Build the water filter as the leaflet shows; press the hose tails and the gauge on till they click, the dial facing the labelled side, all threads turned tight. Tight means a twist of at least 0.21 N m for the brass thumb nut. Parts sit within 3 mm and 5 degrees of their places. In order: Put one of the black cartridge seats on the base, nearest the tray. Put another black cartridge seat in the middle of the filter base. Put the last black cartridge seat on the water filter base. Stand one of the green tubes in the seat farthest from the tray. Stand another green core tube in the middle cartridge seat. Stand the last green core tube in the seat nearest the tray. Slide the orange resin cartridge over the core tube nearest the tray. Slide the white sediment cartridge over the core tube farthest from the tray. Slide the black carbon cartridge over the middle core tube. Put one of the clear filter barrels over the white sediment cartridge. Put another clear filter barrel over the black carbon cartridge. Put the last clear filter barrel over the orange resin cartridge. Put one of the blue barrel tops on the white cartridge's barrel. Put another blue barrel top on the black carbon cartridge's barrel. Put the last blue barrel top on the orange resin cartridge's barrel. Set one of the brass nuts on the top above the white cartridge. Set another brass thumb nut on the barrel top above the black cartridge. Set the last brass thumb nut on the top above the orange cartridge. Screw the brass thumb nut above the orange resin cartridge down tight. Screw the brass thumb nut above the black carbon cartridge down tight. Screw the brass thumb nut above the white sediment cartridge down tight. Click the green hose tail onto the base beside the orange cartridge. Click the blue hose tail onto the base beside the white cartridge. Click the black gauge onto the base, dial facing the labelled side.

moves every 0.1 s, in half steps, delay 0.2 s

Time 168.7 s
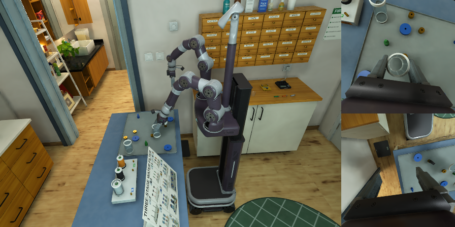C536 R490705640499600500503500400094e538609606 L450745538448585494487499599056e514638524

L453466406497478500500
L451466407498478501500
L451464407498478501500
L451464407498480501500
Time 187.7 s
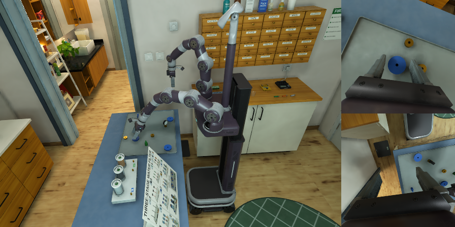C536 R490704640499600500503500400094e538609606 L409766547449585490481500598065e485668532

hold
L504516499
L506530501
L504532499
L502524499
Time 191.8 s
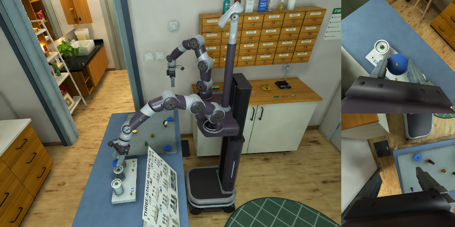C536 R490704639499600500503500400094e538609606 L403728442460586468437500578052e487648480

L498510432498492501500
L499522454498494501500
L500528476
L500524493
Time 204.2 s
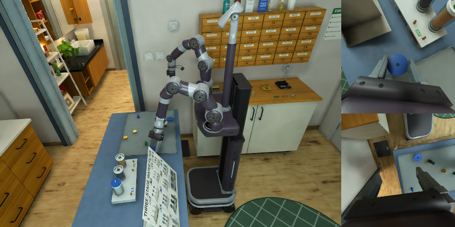C536 R490704640499600500503500400094e538609606 L448753491472586457417500555052e494640512

L425458433498512501500
L425458433500512503500
L425458433500512503500
L425458436498514501500
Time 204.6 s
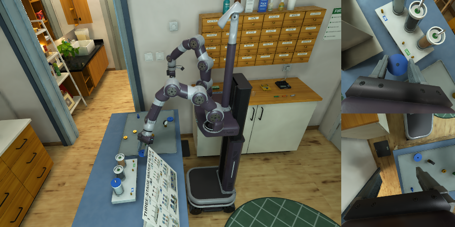C536 R490704640499600500503500400094e538609606 L432744477468585459421500562052e491638501

L425458436498516501500
L425458436500516500500
L425458436501516502500
L430460440500516503500
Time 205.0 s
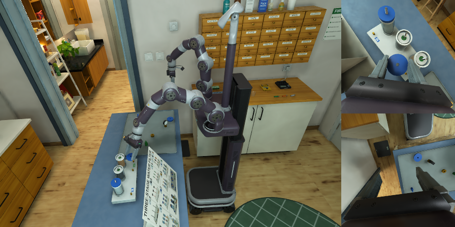C536 R490704640499600500503500400094e538609606 L415736463464586463429501570052e488640492

L441468451500514503500
L457480464500510503500
L472498478498508501500
L485514489
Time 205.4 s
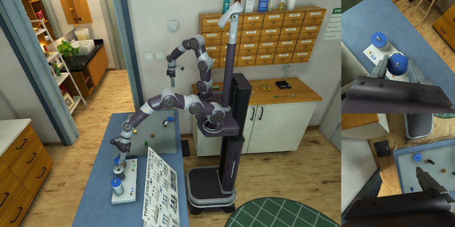C536 R490704639499600500503500400094e538609606 L402730452460585467436500577052e485646485

L495522496
L500522500
L501514502
hold
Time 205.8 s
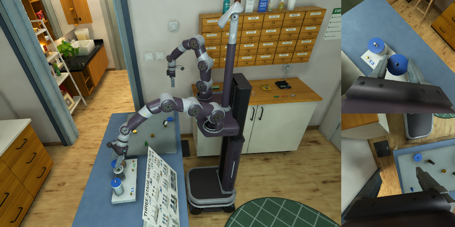C536 R490704639499600500503500400094e538609606 L400734450460585467437501578052e483651484

hold
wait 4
L504496502
hold
hold
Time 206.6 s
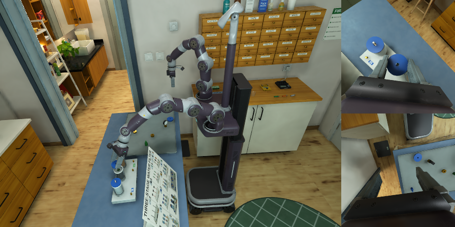C536 R490704639500600500503500400094e538609606 L400735450460585467437500578052e483651484

hold
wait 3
L503504500
L503512500
L502514499
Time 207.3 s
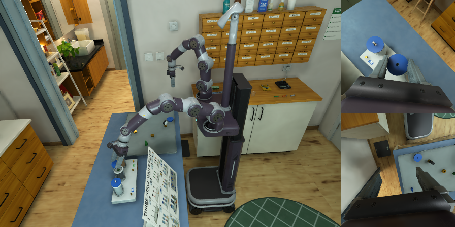C536 R490704639499600500503500400094e538609606 L400735450460585467437500578052e483651484

L502510499
L503504500
hold
hold
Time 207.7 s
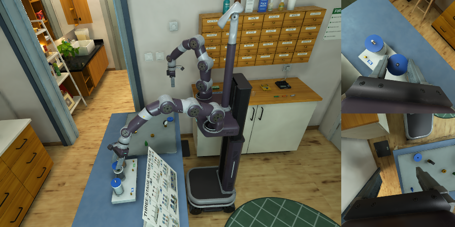C536 R490704639500600500503500400094e538609606 L400738450460585467437500578052e482653484

hold
hold
L503508500
L503518500
L503522500
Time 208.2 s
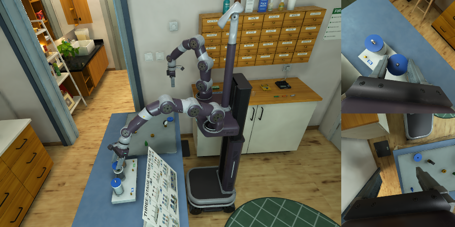C536 R490704639499600500503500400094e538609606 L400739450459585467437500578052e482653484

L503522500
L503520500
L504518499
L504508499
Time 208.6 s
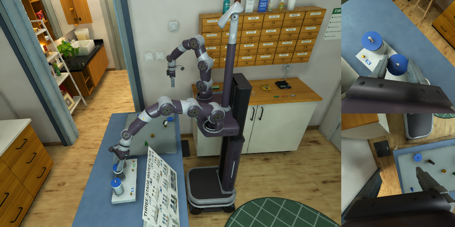C536 R490704639499600500503500400094e538609606 L400744451459585467437500578052e481656484

hold
hold
R501500519 L503498500500500500512
R501502539 L504494502
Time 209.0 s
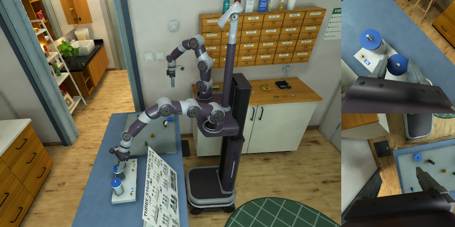C536 R490704639500600500503500400094e538609606 L400745450459585467437500578052e481657483

R499506550 L505472504
R498506553 L507452510500502500500
R500504542 L516450526500504500500
R503502528 L524462544502506499500
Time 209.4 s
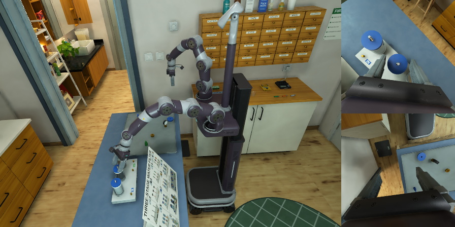C536 R489706649500600499503499400094e534610611 L401740451459585467438500578064e482653484

R502500513502500499500 L535480563502510499500
L545500583502514499503
L550510594502514499500
L553512598500514497500
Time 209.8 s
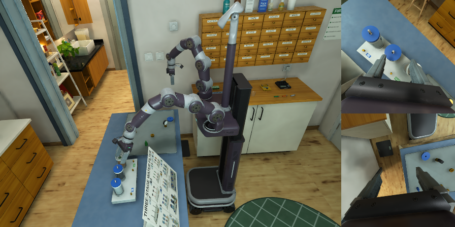C536 R489706653500600500503500400094e533611614 L409736467456585471445500583067e487642490

L554512599500514497500
L553512598502516499500
L554514599503516498500
L554514599502516496500
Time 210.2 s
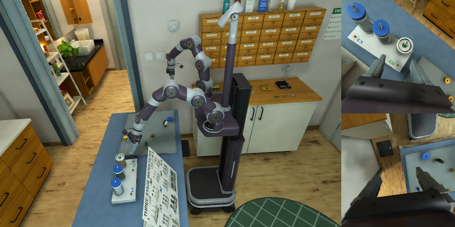C536 R489706653500600500503500400094e533611613 L418738486454585475453500588067e492636501

L554514599500518497500
L554514599502520499500
L554514599503522498500
L554514599503524498500
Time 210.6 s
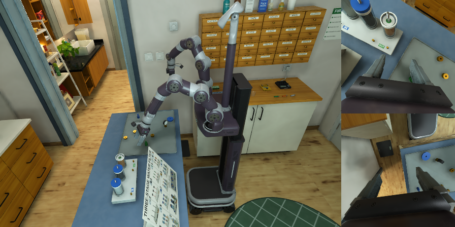C536 R489706653500600500503500400094e533611613 L429740507453586481465501594067e498635511

L554514599502524499500
L554514599500524497500
L552512600500524497500
Re500502500 L553512598502524496500e519500548
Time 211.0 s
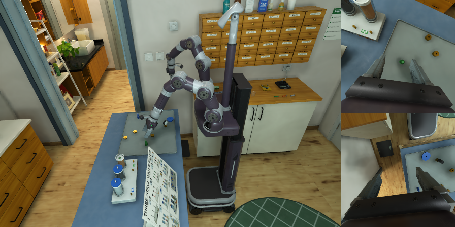C536 R489706653500600500503500400094e533611614 L441743532451587491484501599067e505635520

L553512598503524498500e519502548
L554512599502524499500
L554512599502524499500
L554512599500524497500
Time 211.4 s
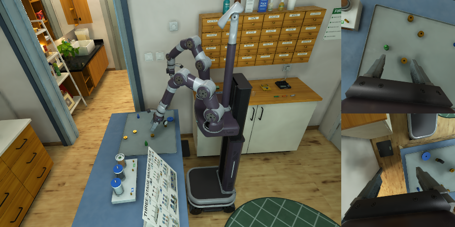C536 R489706653500600500503500400094e533612613 L451746550451587499499501600067e510636531

R503498498 L554512599500524497500
L554512599503524498500
L554510599503522498500
L557510600502524499500
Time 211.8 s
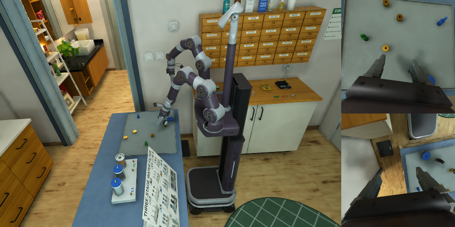C536 R489706653500600500503500400094e533611613 L462749572453588507516501599067e515638542

L555512598500524497500
L553512598500524497500
L550520590502522499500
L543530577502518499500
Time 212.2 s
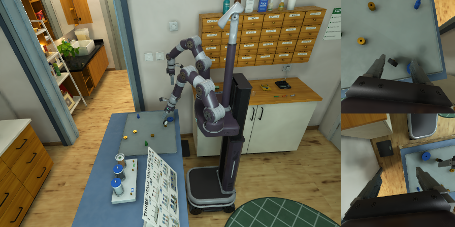C536 R489706653500600500503500400094e533611613 L473751593456588514532501595067e520641553

L531546557502514499500
L521560536502510499500
L510554517
L505538507
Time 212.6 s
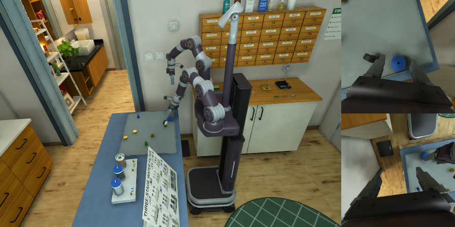C536 R489706653500600500503500400094e533611613 L479761606458589518542501591067e522651561

L503518500
L503506498
hold
hold
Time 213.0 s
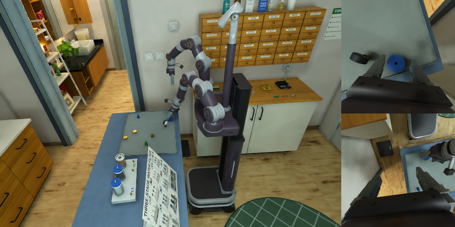C536 R489706653500600500503500400094e533611613 L480766607458589519542500591067e521655563

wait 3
R502496496 L500498497
hold
R503496498
hold
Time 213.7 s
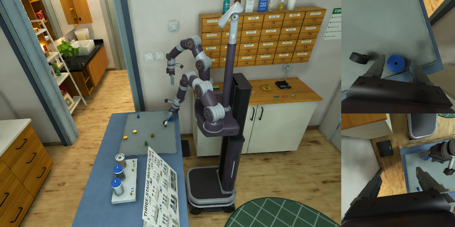C536 R490706653500600500503500400094e533611613 L480766606458589519542500591067e521655563

hold
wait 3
L501516494
L499532491
L498532494
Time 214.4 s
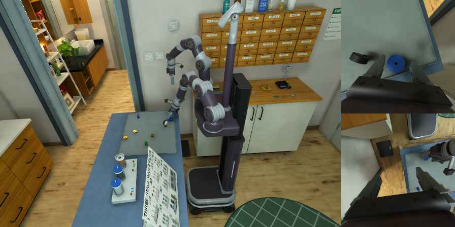C536 R490706653500600500503500400094e533611613 L480768606458589519542500591067e521657563

L500522497
L503512498
L502502499
hold
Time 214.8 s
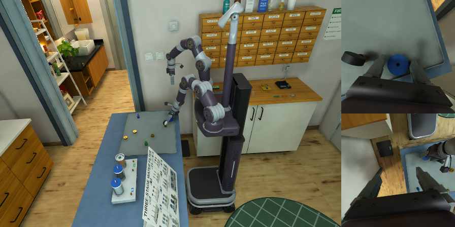C536 R490706653500600500503500400094e533611613 L479773606458589519542500591067e520662563

L500498497500500500494
L502498499
L502500499500500500494
hold
L502498496501500502494
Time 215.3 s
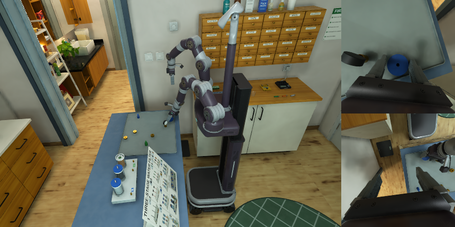C536 R490706653500600500503500400094e533611613 L479773606458589519542500591056e520662563

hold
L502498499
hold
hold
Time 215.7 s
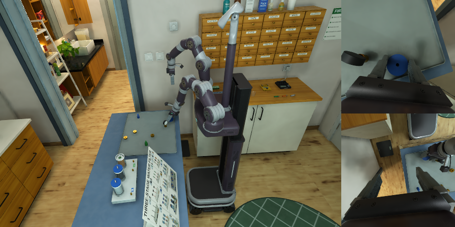C536 R490706653500600500503500400094e533611613 L479773606458589520542500591055e521662563

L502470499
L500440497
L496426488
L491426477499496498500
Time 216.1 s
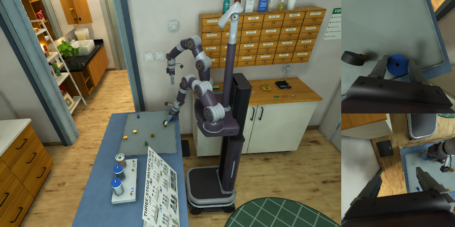C536 R490706653500600500503500400094e533611613 L479769606458588520542500591056e521656562

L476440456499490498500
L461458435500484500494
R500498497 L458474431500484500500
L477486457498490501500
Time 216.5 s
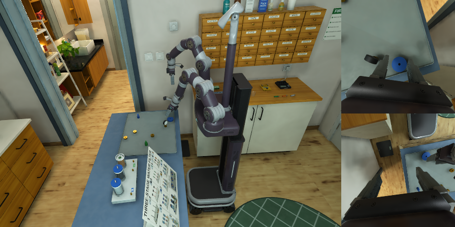C536 R490706653500600500503500400094e533611613 L474755598457589518537499593048e519645555

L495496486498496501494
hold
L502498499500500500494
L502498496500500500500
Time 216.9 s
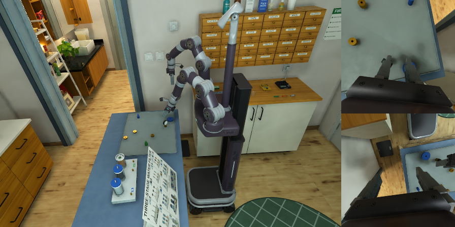C536 R489706653500600500503500400094e533611613 L471753593456589515533500595038e518643553

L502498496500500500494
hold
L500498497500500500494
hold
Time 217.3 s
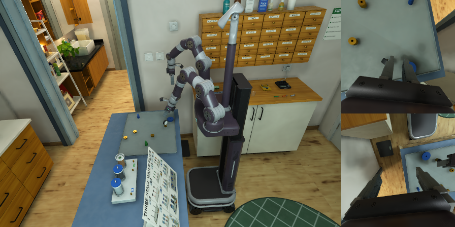C536 R490706653500600500503500400094e533611613 L471753593456589515533500595026e518643553

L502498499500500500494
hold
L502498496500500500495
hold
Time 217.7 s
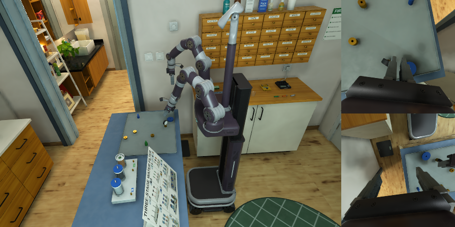C536 R490706653500600500503500400094e533611613 L471753593456589515533500595014e518643553

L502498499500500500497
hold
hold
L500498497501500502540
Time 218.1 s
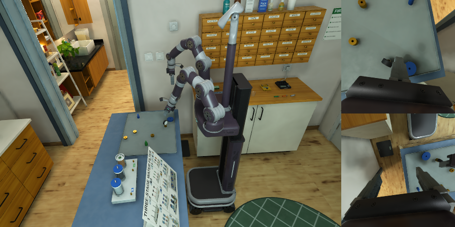C536 R490706653500600500503500400094e533611613 L471753593457589515533500595000e518643553

L500498497501500502540
L502498496500500500540
L503498498500500500540
L502500499500500500530
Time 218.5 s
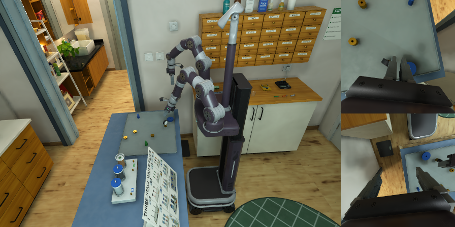C536 R490706653500600500503500400094e533611613 L471753593456589515533500595040e518643553

hold
hold
hold
hold
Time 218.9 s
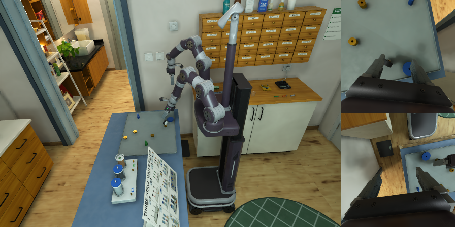C536 R490706653500600500503500400094e533611613 L471753593456589515533500595070e518643553

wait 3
L516506516500498500497
L528516536
L537522548500498500500
L538524549501496502500
L528532539
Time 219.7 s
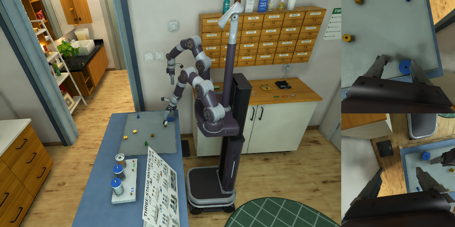C536 R490706653500600500503500400094e533611613 L475757599456589514531500595067e520647558

L517538520
L507536507502500499500
L503528500
L502516499
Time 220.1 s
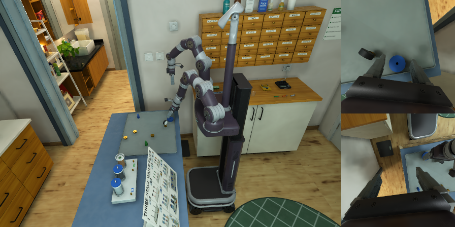C536 R490706653500600500503500400094e533611613 L479764605456589513529500596067e522654563

hold
hold
hold
hold
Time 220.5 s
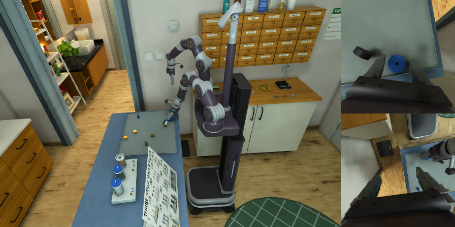C536 R490706653500600500503500400094e533611613 L479767605456589514530500595067e522656564

L502514499
L502530499
L502530499
L500522497
L500512497
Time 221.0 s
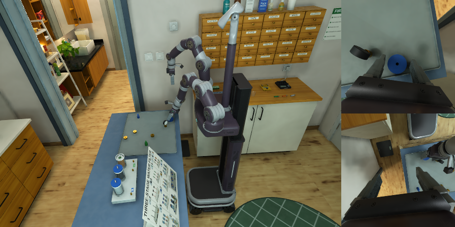C536 R490706653500600500503500400094e533611613 L479771605456589514530500596067e522660565

hold
hold
L502498499500500500494
hold
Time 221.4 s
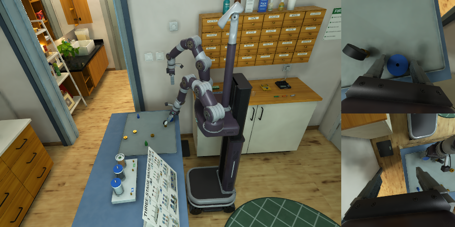C536 R490706653500600500503500400094e533611613 L479773605456589514530500595067e521662565

hold
L502498499500500500494
hold
L502498496501500502494
